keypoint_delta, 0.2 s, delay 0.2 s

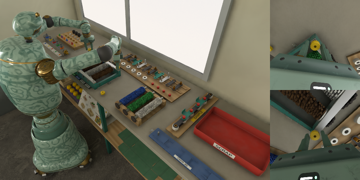R -146 808 1202, 0 100 0, -5 0 100, 39. L -419 809 1495, 0 100 -1, 99 0 -11, 39. Base. Camera 888, -1 66 75, 100 2 0

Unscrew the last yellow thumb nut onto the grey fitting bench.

R500500500478499522522499479 L499500500477500482526501518 B500500500
